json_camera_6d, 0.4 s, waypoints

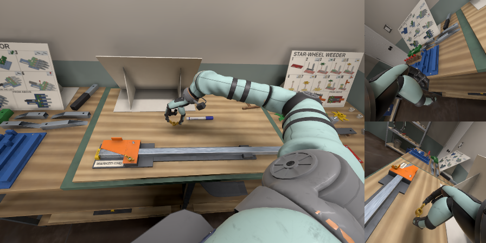R -34 -2 594, -10 81 58, -98 -19 10, 24, tips 13 14 104, 13 63 106, 5 38 53. L -501 209 317, -5 66 75, 69 57 -45, 32, tips 13 -17 105, 18 -61 106, 3 -62 106. Base. Head -33 44. Camera 550, 6 -66 -75
{"right": {"position": [-0.034, -0.002, 0.594], "rotation": [-0.189, 0.558, -0.808, -0.977, -0.191, 0.097], "gripper": 0.024, "thumb": [0.013, 0.014, 0.104], "index": [0.013, 0.063, 0.106], "middle": [0.005, 0.038, 0.053]}, "left": {"position": [-0.501, 0.209, 0.317], "rotation": [0.726, -0.489, 0.485, 0.686, 0.569, -0.453], "gripper": 0.032, "thumb": [0.013, -0.017, 0.105], "index": [0.018, -0.061, 0.106], "middle": [0.003, -0.062, 0.106]}, "base": [0.000, 0.000, 0.000], "head": [-0.581, 0.761]}

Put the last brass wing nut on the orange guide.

{"right": {"position": [-0.107, 0.025, 0.572], "rotation": [0.332, 0.545, -0.770, -0.943, 0.212, -0.256], "gripper": 0.008, "thumb": [0.014, 0.025, 0.102], "index": [0.014, 0.051, 0.104], "middle": [0.006, 0.038, 0.053]}, "left": {"position": [-0.501, 0.209, 0.317], "rotation": [0.726, -0.489, 0.483, 0.686, 0.569, -0.453], "gripper": 0.032, "thumb": [0.013, -0.017, 0.105], "index": [0.018, -0.061, 0.106], "middle": [0.003, -0.061, 0.106]}, "base": [0.000, 0.000, 0.000], "head": [-0.579, 0.760]}
